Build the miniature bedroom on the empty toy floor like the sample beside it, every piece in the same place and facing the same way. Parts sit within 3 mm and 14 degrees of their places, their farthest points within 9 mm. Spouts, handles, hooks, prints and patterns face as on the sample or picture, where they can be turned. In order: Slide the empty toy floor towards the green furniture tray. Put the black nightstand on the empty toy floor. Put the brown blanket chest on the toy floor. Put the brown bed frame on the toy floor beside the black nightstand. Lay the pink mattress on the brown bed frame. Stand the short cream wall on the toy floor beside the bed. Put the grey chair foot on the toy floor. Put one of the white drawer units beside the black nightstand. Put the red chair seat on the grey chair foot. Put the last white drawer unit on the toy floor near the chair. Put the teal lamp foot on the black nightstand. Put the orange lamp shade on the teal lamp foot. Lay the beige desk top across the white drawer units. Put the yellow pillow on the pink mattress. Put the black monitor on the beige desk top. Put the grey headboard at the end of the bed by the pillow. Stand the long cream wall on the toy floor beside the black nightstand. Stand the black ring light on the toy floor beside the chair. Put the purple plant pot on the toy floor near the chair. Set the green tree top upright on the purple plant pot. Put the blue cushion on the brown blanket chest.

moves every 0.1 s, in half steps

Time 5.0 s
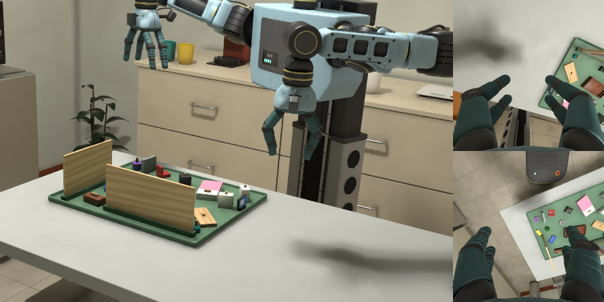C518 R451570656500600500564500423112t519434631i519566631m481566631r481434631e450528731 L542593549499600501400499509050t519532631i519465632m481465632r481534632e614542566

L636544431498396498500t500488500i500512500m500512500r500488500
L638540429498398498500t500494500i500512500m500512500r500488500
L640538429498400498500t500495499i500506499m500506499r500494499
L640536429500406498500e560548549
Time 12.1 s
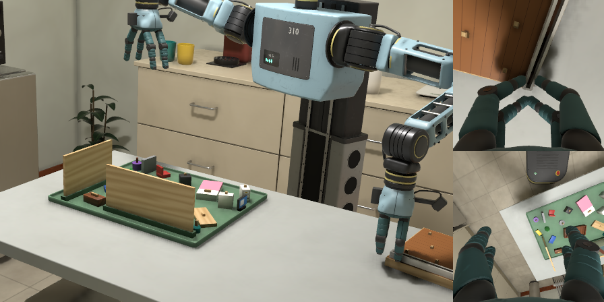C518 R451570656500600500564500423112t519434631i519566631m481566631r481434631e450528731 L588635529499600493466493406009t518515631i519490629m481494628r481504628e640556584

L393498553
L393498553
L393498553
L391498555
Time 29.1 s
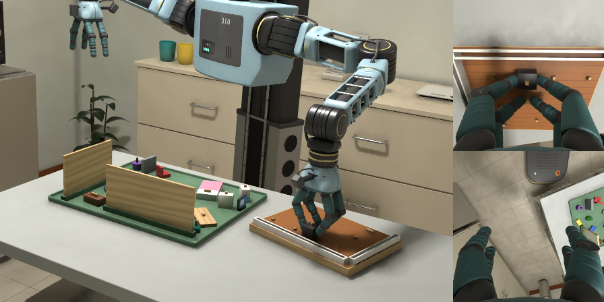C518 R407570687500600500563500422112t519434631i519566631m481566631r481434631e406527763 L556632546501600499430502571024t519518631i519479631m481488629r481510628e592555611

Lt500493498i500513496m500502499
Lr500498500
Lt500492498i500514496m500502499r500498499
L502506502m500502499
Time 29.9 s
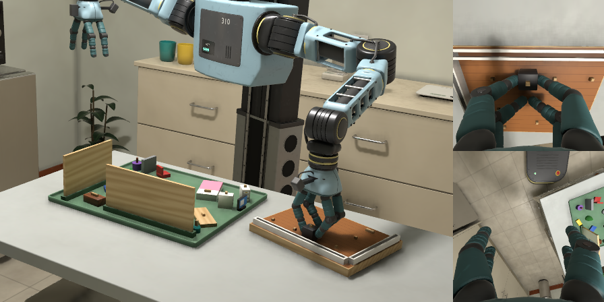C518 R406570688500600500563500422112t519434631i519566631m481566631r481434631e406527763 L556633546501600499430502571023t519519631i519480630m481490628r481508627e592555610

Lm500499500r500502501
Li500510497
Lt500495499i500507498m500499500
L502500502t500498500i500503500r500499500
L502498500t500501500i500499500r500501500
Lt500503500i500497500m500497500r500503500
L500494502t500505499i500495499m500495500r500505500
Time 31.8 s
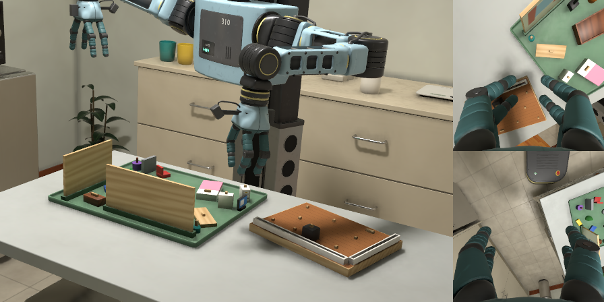C518 R407570687500600500563500422112t519434631i519566631m481566631r481434631e406528763 L517605558493600495464502593037t519527631i519474630m481474631r481526631e582550603

L345496549499558514500e411466457
L345498549501558516500
L345498549501558516500
L345500549503558516500
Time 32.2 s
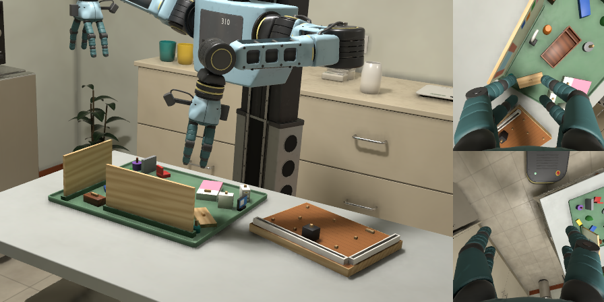C518 R406570687500600500563500422112t519434631i519566631m481566631r481434631e406528763 L487604566484599499501501600037t519527631i519474630m481474631r481526631e567545595

L343500549503556514500
L343500549503556514500
L343500549503552514500e366492495
L345502549505550512500
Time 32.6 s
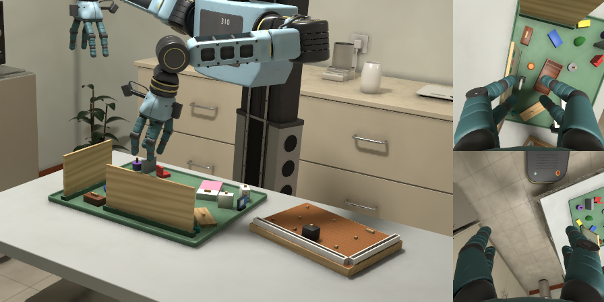C518 R406570687500600500563500422112t519434631i519566631m481566631r481434631e406528763 L464605573479597507529500596037t519527631i519474630m481474631r481526631e546542592

L346506547505544510500
L352512546503540510500
L378532538503530510500
L415556529501522508500
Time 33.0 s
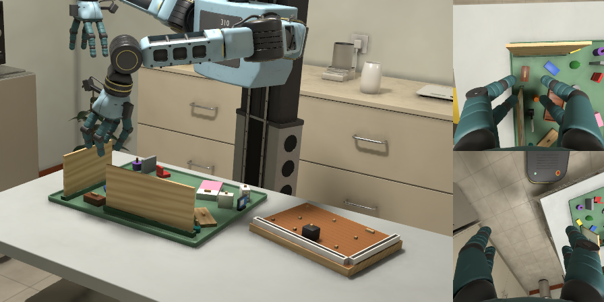C518 R406570687500600500563500422112t519434631i519566631m481566631r481434631e406528763 L435607581476596516554499584037t519527631i519474630m481474631r481526631e521545596

L455590516
L481610508
L498604504
L502580502
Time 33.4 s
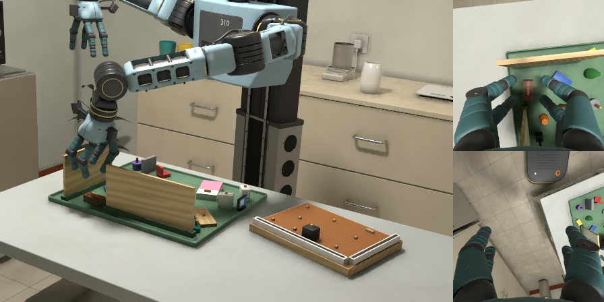C518 R406570687500600500563500422112t519434631i519566631m481566631r481434631e407528763 L429623583476595518559500581037t519527631i519474630m481474631r481526631e514554599

L502548500
L502526502
hold
hold
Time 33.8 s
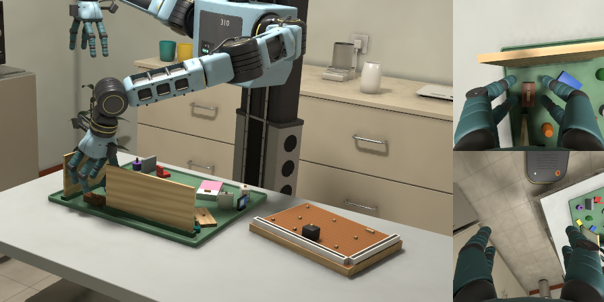C518 R406570687500600500563500422112t519434631i519566631m481566631r481434631e406528763 L429629583475595518558500581037t519527631i519474630m481474631r481526631e513557600

hold
L502514502r500499499
L502528502502500500500t500496499i500505499m500505499r500493498
L502538502t500499500i500499500m500500501r500499500
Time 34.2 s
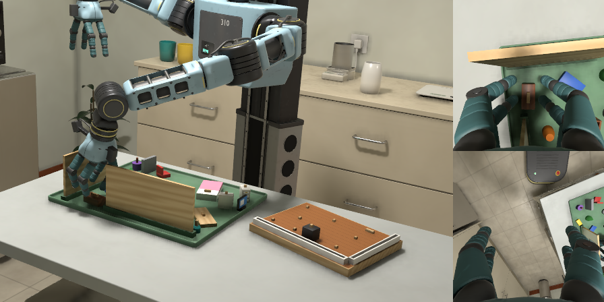C518 R406570687500600500563500422112t519434631i519566631m481566631r481434631e406528763 L429631583475595518558500581036t519526631i519474630m481475631r481525631e512558600

L502534502t500497499i500504499m500505499r500495499
L502520502t500501501i500499501m500498501r500503501
hold
hold
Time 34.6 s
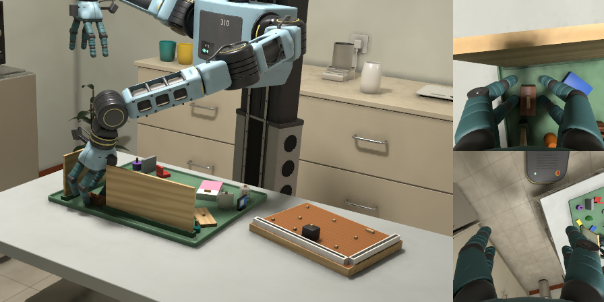C518 R406570687500600500563500422112t519434631i519566631m481566631r481434631e406528763 L429636583475595519558499581034t519525631i519475631m481476631r481524631e511561601

hold
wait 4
Lt500494500i500505500m500506500r500495500
hold
Lt500494500i500505500m500506500r500495500
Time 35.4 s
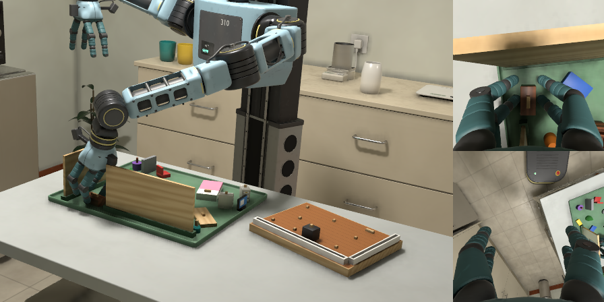C518 R406570687500600500563500422112t519434631i519566631m481566631r481434631e406528763 L429636583475595519558500581026t519520631i519478631m481479631r481522631e511561601

Lt500495500i500505500m500505500r500495500
Lt500499500i500501500m500502500r500499500
Lt500496498i500506498m500507497r500494498
Lt500493497i500511496m500513495r500487496
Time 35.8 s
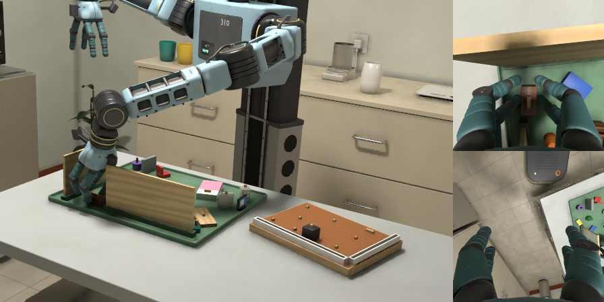C518 R406570687500600500563500422112t519434631i519566631m481566631r481434631e406528763 L429636583475595519558500581018t519516630i519483630m481482631r481520631e511561601

L504498500t500490496i500514494m500517493r500484494
L504496500t500491497i500514495m500518493r500481493
Lt500496498i500508497m500517493r500483493
L502484502t500508503i500490505m500501500r500497500
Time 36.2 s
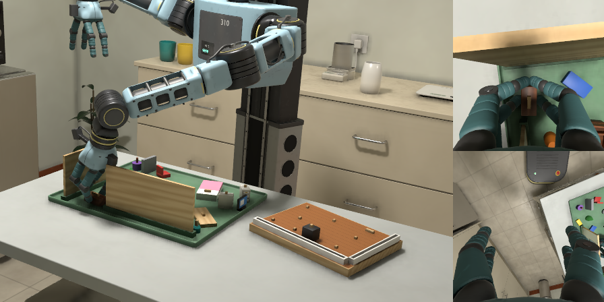C518 R406570687500600500563500422112t519434631i519566631m481566631r481434631e406528763 L429636583475595519558500581000t519508627i519495626m481482631r481519631e511561601

L502468502
L502436502t500507503r500496500
L504400502m500503500r500494500e511448487
L502374500m500504500e513434489
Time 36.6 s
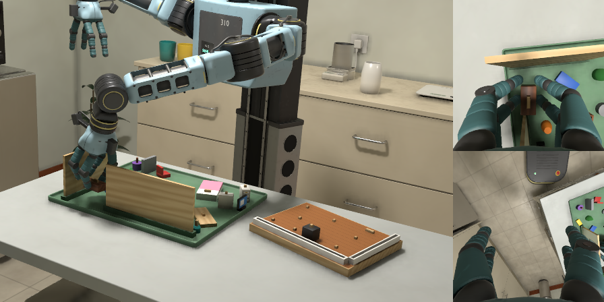C518 R406570687500600500563500422112t519434631i519566631m481566631r481434631e406528763 L429627583475595518558500581016t519516631i519484631m481480631r481520632e513556599

L502368502m500505500r500494499
L506386500m500506499r500494498
L512418501500498500500r500493498
L535452495500490500500m500507498
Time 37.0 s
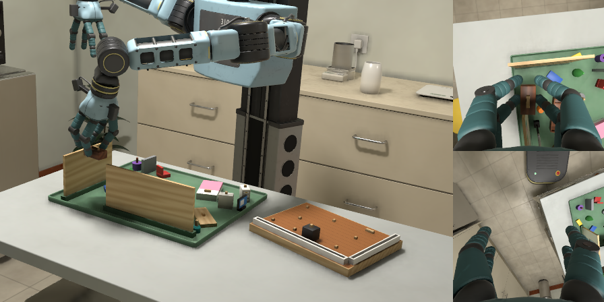C518 R406570687500600500563500422112t519434631i519566631m481566631r481434631e406528763 L430607583475595518558500581017t519516631i519484631m481480632r481519632e516546598

L567476487500478500500m500508498r500493498
L604490480500462500500
L630496477500448498500m500509497r500492497
L646498476502438500500m500509497
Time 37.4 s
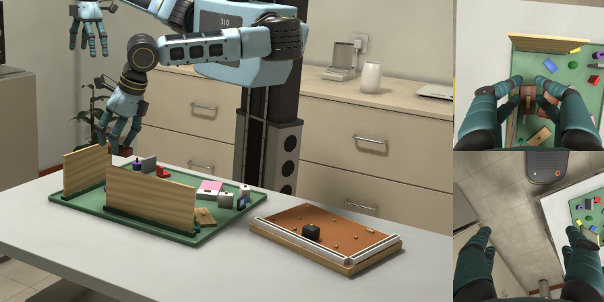C518 R406570687500600500563500422112t519434631i519566631m481566631r481434631e406528763 L444604580472595512542501591017t519516631i519484631m481480632r481519632e534543593

L653500474502430498500m500510497
L655500475502424498500m500510496r500491497
L653500474502420498500
L653502474500416498500m500511496r500490496
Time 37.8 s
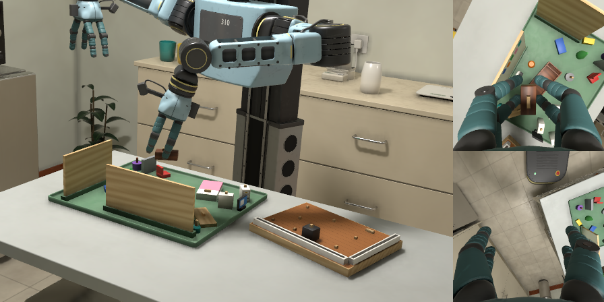C518 R407570687500600500563500422112t519434631i519566631m481566631r481434631e406528763 L470604575469595500500500600017t519516631i519483631m481481632r481519632e561544594

L653502472500412498500
L653500472500408498500m500511496r500489496
L653500472500406498500m500512496
L653498472500404498500
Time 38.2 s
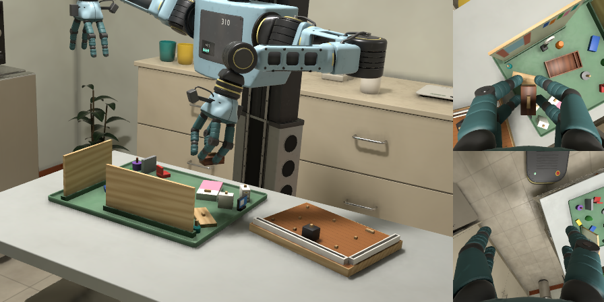C518 R407570687500600500563500422112t519434631i519566631m481566631r481434631e406528763 L499604569474595483444500583017t519516631i519483631m481481632r481519631e583551603

L653500472500404498500r500488496e586540573
L653500472500404498500m500513496e570544572
L653500472500404498500m500513495r500487496
L651500472500404498500
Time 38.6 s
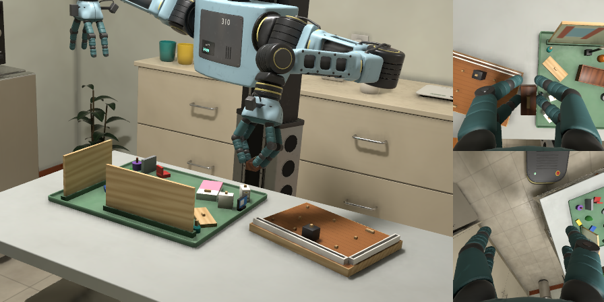C518 R407570687500600500563500422112t519434631i519566631m481566631r481434631e406528763 L525604564486595472409499541017t519516631i519483631m481482631r481519631e597558616

L653502472500406498500m500514495
L653504470500408498500r500486495e533520557
L653510470500410496500m500514495e526516548
L651518470500414496500r500485495e522514544
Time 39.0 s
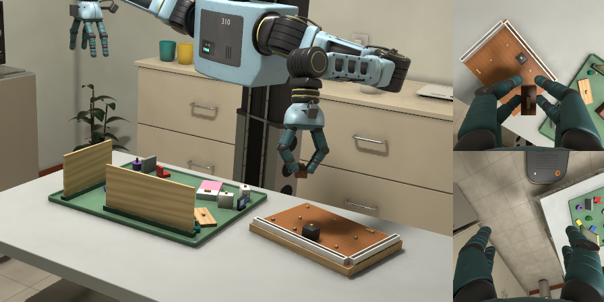C518 R407570687500600500563500422112t519434631i519566631m481566631r481434631e406528763 L550605559503595469401499488017t519516631i519483631m481482631r481519632e604562627

L651528470500420496500m500515495e517512538
L647538472500426498500r500484495e513514533
L643550472500430498500r500484494e510508525
L633566475500438498500m500516494e506508519
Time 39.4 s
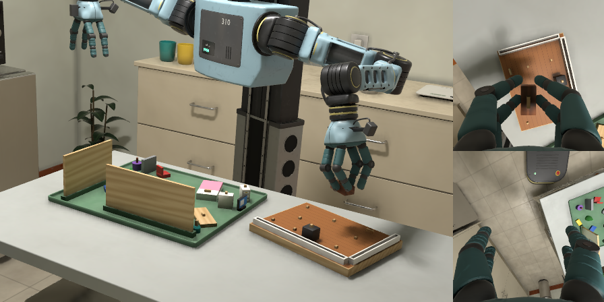C518 R407570687500600500563500422112t519434631i519566631m481566631r481434631e406528763 L572611555514595473412499452017t519516631i519483631m481482631r481519632e606564633

L618582480500448498500r500483494e501508508
L592584485498462498500e500510504
L557574491498476498500m500517494e498508500
L530552496r500482494e496506496
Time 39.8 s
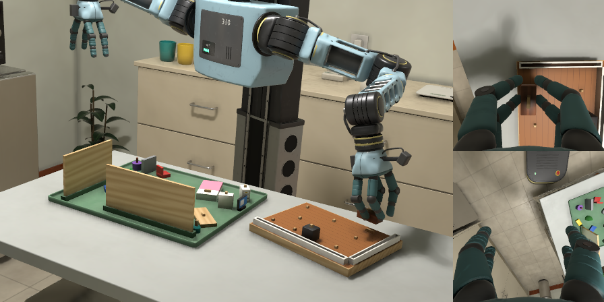C518 R407570687500600500563500422112t519434631i519566631m481566631r481434631e406528763 L589626551521595478428500431017t519516631i519483631m481482631r481518631e606566634

L512528499r500482493
L506512502500498498500m500518494
Lm500518493r500482493
Lm500519493r500481493
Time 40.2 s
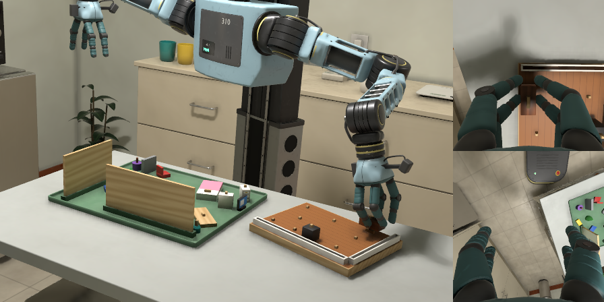C518 R407570687500600500563500422112t519434631i519566631m481566631r481434631e406528763 L590629551522595479429500430017t519516631i519483631m481481632r481518632e606566634

hold
L500498502
Lr500481492
Lm500520492r500480492
hold
L498498504m500521492
hold
Lr500479492
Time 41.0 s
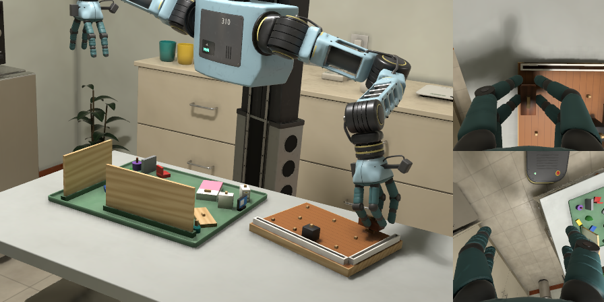C518 R407570687500600500563500422112t519434631i519566631m481566631r481434631e406528763 L590629551522595479429501430017t519516631i519483631m481482632r481518632e606566634

Lm500521491r500479491
Lm500522491
hold
Lr500478491
L500502502
L500506502m500523490
L500508502r500478490
L502508504r500477490
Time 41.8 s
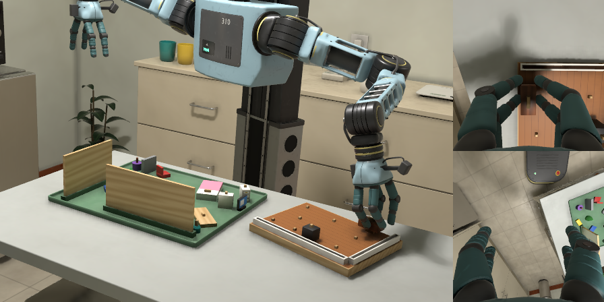C518 R407570687500600500563500422112t519434631i519566631m481566631r481434631e406528763 L590630551522595479429501430017t519516631i519483631m481482632r481518632e606566634

L502506504m500524490
L500506504
L500506502
L500506502m500524489
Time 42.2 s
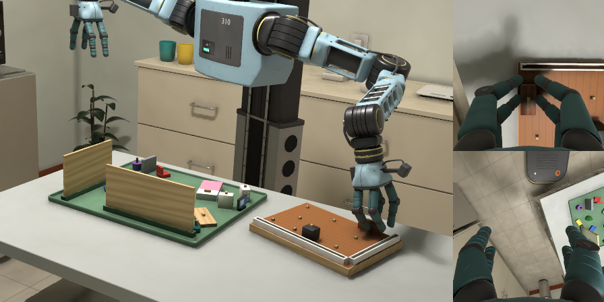C518 R407570687500600500563500422112t519434631i519566631m481566631r481434631e406528763 L590631552522595479429501430017t519516631i519483631m481482632r481518631e606566634

Lm500525489r500476489
hold
L500502502
hold
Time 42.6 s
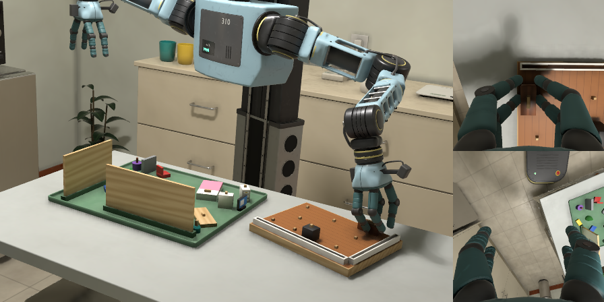C518 R407570687500600500563500422112t519434631i519566631m481566631r481434631e406528763 L590632552522595479429501430017t519516631i519483631m481482631r481518631e606566633

Lm500526488r500475489
hold
hold
L502506502
L502512502r500475488
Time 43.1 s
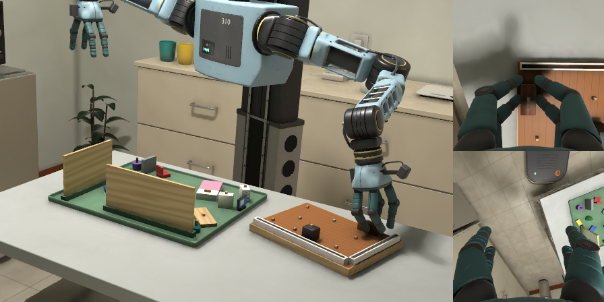C518 R407570687500600500563500422112t519434631i519566631m481566631r481434631e406528763 L590632552522595479429501430017t519516631i519483631m481482631r481518631e606566633

L502512502m500527488r500474488
Lm500527487
hold
Lm500528487
Lr500474488
Lt500506500i500494500m500522489r500480490
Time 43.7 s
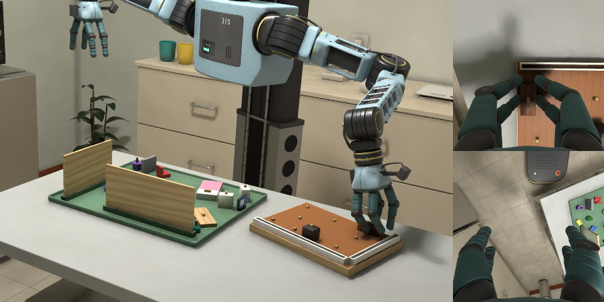C518 R406570687500600500563500422112t519434631i519566631m481566631r481434631e406528763 L590633552522595479429500430017t519517631i519483631m481482631r481518631e606566633

L502502502t500511500i500489500m500517490r500485491
L502500502m500515491r500487492
L500498502i500494500m500514492r500488493
L500496502m500512494r500489495
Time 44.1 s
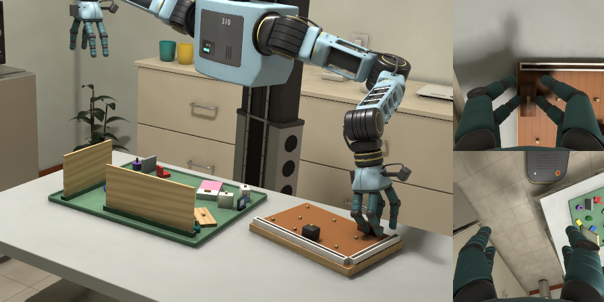C518 R407570687500600500563500422112t519434631i519566631m481566631r481434631e406528763 L590633552522595479429501430038t519527631i519473631m481481629r481519629e606566633

Lm500511495r500491496
Lm500509496r500492497
Lm500508497r500494498
Lm500506497r500495498
Lm500505498r500496499
Lm500504499r500498500
Lm500502500r500499500
Lt500501500i500498500m500499501r500502501
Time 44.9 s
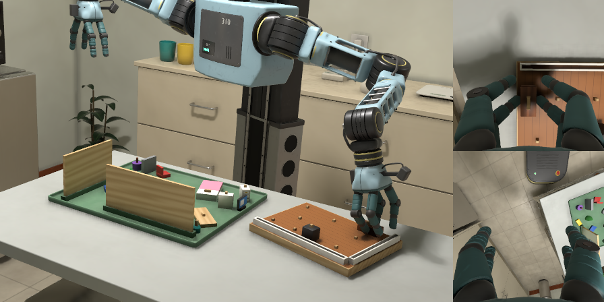C518 R407570687500600500563500422112t519434631i519566631m481566631r481434631e406528763 L590633552522595479429501430038t519527631i519473631m481480629r481520629e606566633

Lm500497501r500504501
Lt500501500m500496501r500505501
Lm500494501r500506501
Lm500494501r500506501
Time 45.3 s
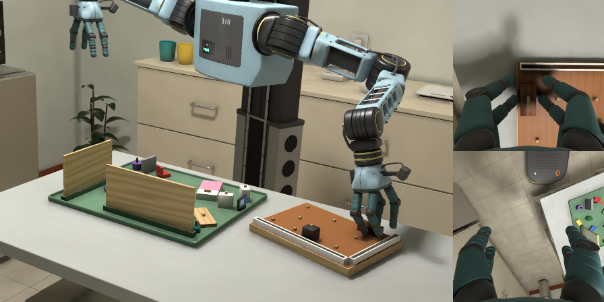C518 R407570687500600500563500422112t519434631i519566631m481566631r481434631e406528763 L590633552522595479429501430041t519528631i519472631m481476630r481525630e606566633

Lm500495501
hold
hold
L498478504t500512500i500488500m500487500r500512500e502502504
L487460507t500513500i500487500m500486500r500513500e502502504
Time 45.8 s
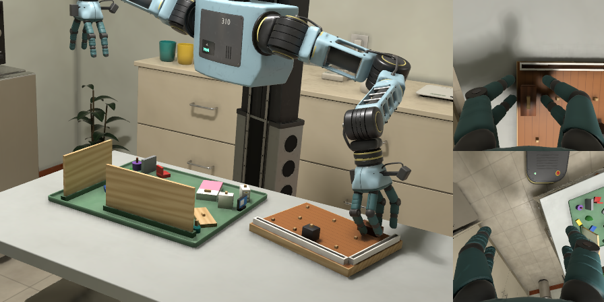C518 R407570687500600500563500422112t519434631i519566631m481566631r481434631e406528763 L590632552522595479429501430045t519531631i519470631m481470631r481530631e606566633

L455444516500500502500
L417444527502500504500r500506500
L382460538505500506500e490494475
L364478545507498507500e481496460
